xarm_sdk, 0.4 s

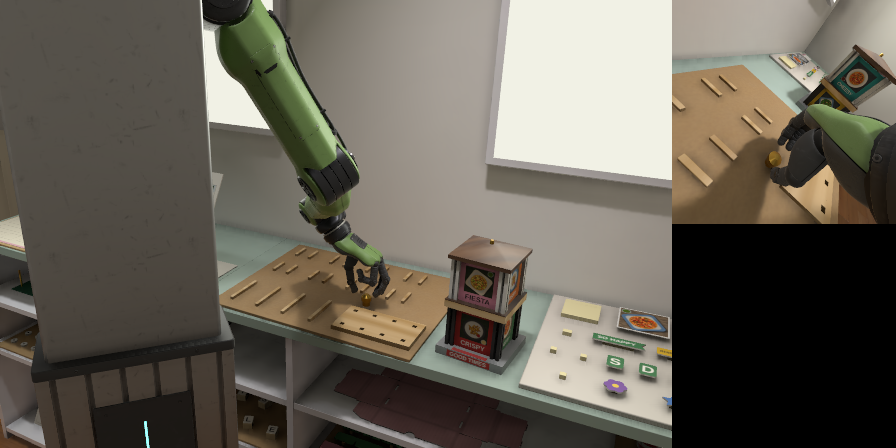R 235 -505 51, -2 -2 -100, -59 -81 3, 36, tips 15 21 124, 24 72 125, 6 72 125, -10 40 66. Base. Camera -931 -5 685, 88 -32 -35, -34 -94 1
arm.set_servo_cartesian([235.4, -504.8, 51.2, 178.4, 0.2, -36.0])
arm.set_gripper_position(316)
arm.move_thumb(15.2, 21.5, 124.1)
arm.move_index(23.6, 72.0, 125.2)
arm.move_middle(6.2, 72.3, 125.3)
arm.move_ring(-9.9, 40.3, 66.1)
base.move(0.0, 0.0, 0.0)

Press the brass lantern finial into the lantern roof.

arm.set_servo_cartesian([236.1, -506.8, 30.9, 179.9, 0.3, -36.1])
arm.set_gripper_position(319)
arm.move_thumb(15.3, 21.5, 124.8)
arm.move_index(23.6, 72.1, 125.2)
arm.move_middle(6.4, 72.3, 125.6)
arm.move_ring(-9.9, 40.4, 65.5)
